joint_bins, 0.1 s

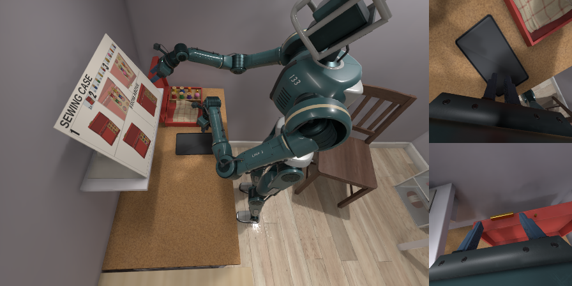R joints 57 14 -35 65 27 -61 14, 734 -150 301, 74 16 -65, 20 -98 0, 78. L joints 47 15 -69 96 43 -92 36, 426 -3 137, 15 -9 -98, -55 -83 -1, 16. Torso joints 509. Base. Camera 318 651 949, 4 -58 -81, -98 -17 7

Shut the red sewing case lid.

131 124 127 115 128 135 125 182 128 128 128 128 128 128 128 37 128 128 128 128
